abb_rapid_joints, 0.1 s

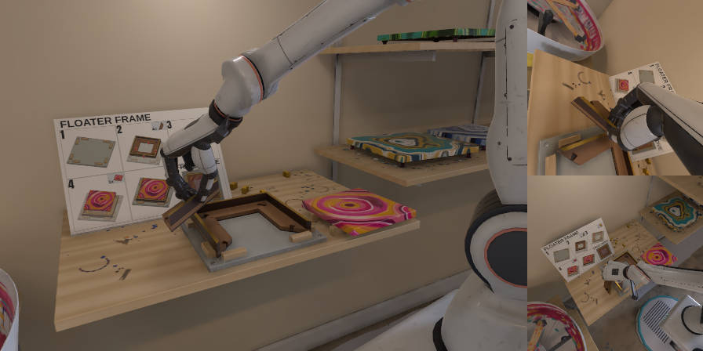R joints -22 0 118 -8 21 -25, 594 218 964, 21 -17 -96, 77 63 6, 3, tips 22 56 175, 33 80 177, 9 81 177, -14 61 79, -31 60 72. Torso joints 431. Base. Camera -117 502 1240, 80 -52 -30, -55 -84 -2
MoveAbsJ [-22.4,0.2,118.3,-8.0,21.4,-24.7], vmax, fine, tool0;
g_MoveTo 2.9;
Set_thumb [21.8,56.2,174.8];
Set_index [33.2,79.8,177.4];
Set_middle [9.0,81.0,176.7];
Set_ring [-14.2,61.4,79.5];
Set_little [-31.2,59.5,72.4];
Set_torso [430.9];
Set_base [0.0,0.0,0.0];

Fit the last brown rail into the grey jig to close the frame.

MoveAbsJ [-24.2,-2.7,121.1,-29.2,24.2,0.6], vmax, fine, tool0;
g_MoveTo 0.0;
Set_thumb [23.1,69.9,169.9];
Set_index [31.6,71.2,174.4];
Set_middle [8.0,74.4,173.5];
Set_ring [-14.4,61.8,79.1];
Set_little [-30.6,59.5,72.4];
